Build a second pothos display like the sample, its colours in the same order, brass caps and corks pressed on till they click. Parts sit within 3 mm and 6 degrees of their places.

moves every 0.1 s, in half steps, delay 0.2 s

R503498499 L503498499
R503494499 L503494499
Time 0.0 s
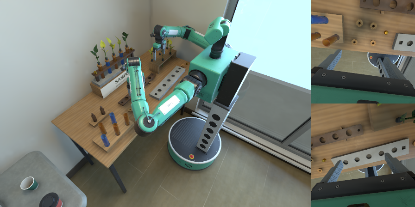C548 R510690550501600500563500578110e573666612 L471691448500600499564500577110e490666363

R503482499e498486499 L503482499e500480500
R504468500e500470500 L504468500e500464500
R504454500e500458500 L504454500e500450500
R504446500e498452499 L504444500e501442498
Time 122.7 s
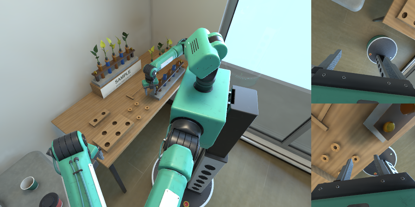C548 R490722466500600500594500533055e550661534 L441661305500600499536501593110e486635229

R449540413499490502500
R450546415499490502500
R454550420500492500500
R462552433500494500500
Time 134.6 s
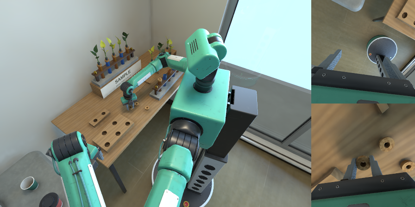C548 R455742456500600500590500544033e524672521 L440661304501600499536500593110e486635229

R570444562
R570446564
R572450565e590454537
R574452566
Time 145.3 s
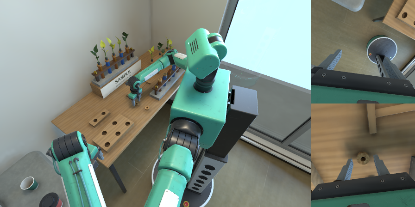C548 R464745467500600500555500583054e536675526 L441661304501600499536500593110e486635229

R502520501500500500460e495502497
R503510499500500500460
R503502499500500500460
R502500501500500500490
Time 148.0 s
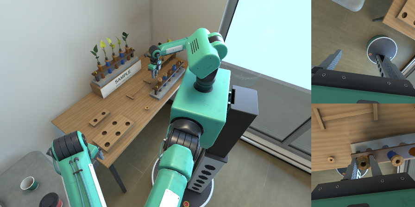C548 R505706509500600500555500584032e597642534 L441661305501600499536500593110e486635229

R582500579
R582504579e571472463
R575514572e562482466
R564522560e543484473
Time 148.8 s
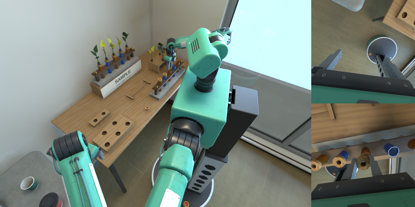C548 R533711537500600500555501584032e622632523 L441661305500600499536501593110e486635229

hold
R502498497
hold
hold
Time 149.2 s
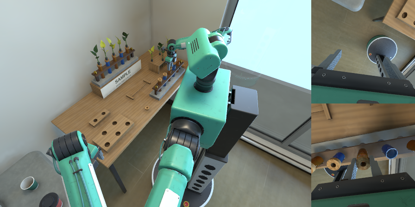C548 R533712538500600500555500584032e622632523 L441661305501600499536501593110e486635229

R501502498
R498506499
R498508499
R499508497
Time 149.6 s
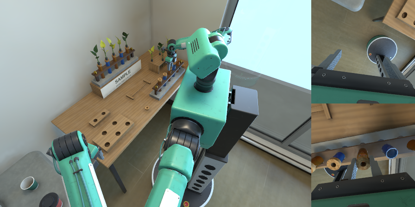C548 R533713538500600500555500584032e622632523 L441661305500600499536501593110e486635229

R501506498
R501506498
R501508498
R501510498
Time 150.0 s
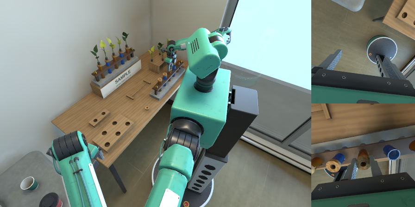C548 R533715538500600500555500584032e621632523 L441661305501600499536501593110e486635229

R501514498
R501518498
R502500501500500500500
R503500499497500501500
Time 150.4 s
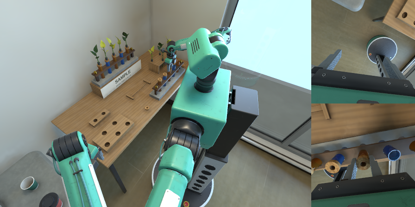C548 R533715538500600501555499584032e620632524 L441661304500600499536500593110e486635229

hold
hold
hold
hold
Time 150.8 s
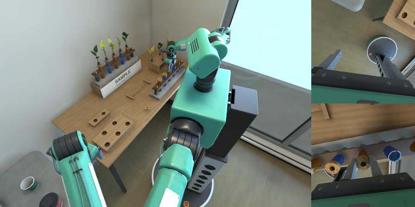C548 R533716538500600500555500584032e621632523 L441661305501600499536501593110e486635229

hold
R501502498
R501508498
R501510498
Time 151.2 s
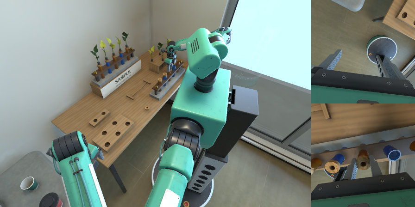C548 R533715538500600500555500584032e621632523 L441661305500600499536501593110e486635229

R501510498
R501512498
R503516499
R503520499
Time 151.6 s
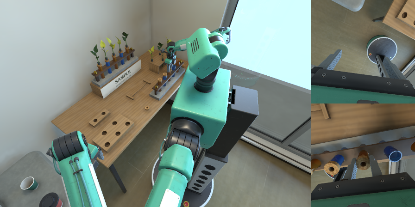C548 R533716537500600500555499584032e620632524 L441661304500600499536500593110e486635229

R503522499
R503526499
R503502502
hold
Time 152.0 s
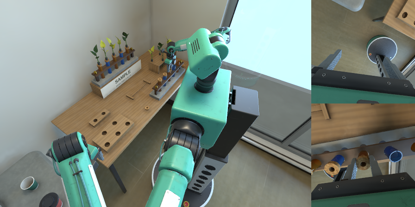C548 R532717537500600501555499584032e620632524 L441661304501600500536500593110e486634229

hold
R504500498
hold
hold
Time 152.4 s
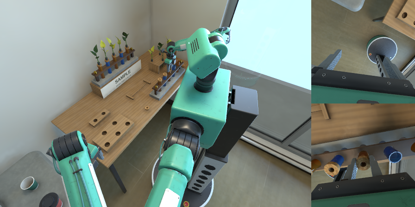C548 R533717538500600500555500584032e620632524 L441661305501600499536501593110e486635229

hold
R502500497500500500522
hold
hold
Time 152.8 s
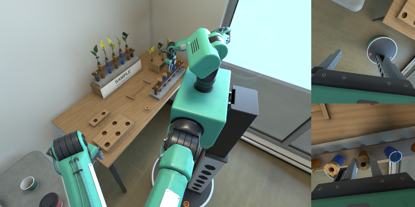C548 R533717538500600500555500584034e620632524 L441661305500600499536501593110e486635229

hold
R503488499
R503468499
R499446494
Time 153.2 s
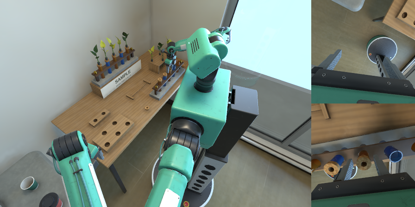C548 R533717537500600500555500584054e621632524 L441661305500600499536501593110e486635229

R492430483
R480430461
R461446435
R449470413498500499500
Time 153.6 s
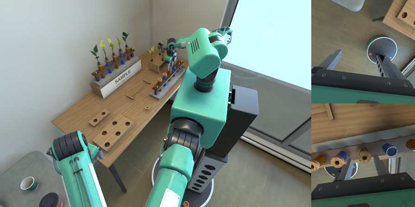C548 R532705535500600501555500583054e622631523 L441661305500600499536501593110e486635229

R443492404
R441508403
R442518401
R444522402
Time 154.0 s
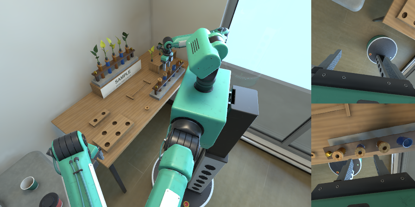C548 R521700517500600500555500583054e611636529 L441661305501600499536501593110e486635229

R443526404
R443530404e392544531
R445534405e388546523
R445538408
